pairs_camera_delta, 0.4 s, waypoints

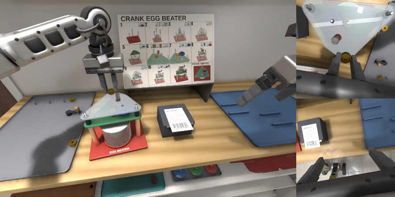R 293 0 321, -7 55 83, 98 -12 16, 110. L -133 -32 446, 0 80 60, -100 5 -6, 24. Base. Camera 420, 0 -80 -60

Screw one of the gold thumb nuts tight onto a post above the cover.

R: position x=+0 y=+0 z=+0 | L: position x=+0 y=+0 z=+0 rotation rx=+0.0 ry=-0.4 rz=-0.3 grip=+12 | base forward=+0 left=+0 turn_left=+0.0
